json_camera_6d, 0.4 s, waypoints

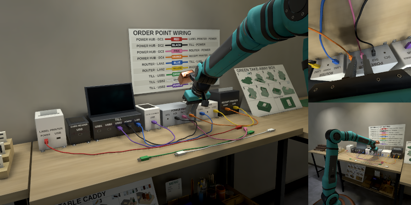R 167 41 1098, -20 71 67, -91 12 -40, 19. Camera 330, -5 -98 -19
{"arm": {"position": [0.167, 0.041, 1.098], "rotation": [0.367, 0.691, -0.623, -0.908, 0.121, -0.401], "gripper": 0.019}}

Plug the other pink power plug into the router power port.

{"arm": {"position": [0.324, 0.034, 1.015], "rotation": [-0.022, 0.722, -0.692, -0.997, 0.034, 0.068], "gripper": 0.019}}
